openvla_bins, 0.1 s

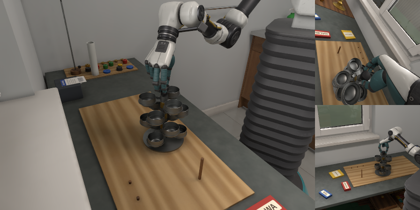R 21 -60 699, 1 85 52, -38 48 -79, 28, tips 13 25 124, 24 67 126, 6 68 125, -10 43 56, -22 42 51. Base. Camera 1320, 0 -85 -52

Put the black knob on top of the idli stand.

128 128 128 128 156 144 35 129 129 128 128 128 128 128 128 128 128 128 128 128 128 128 128 128 128
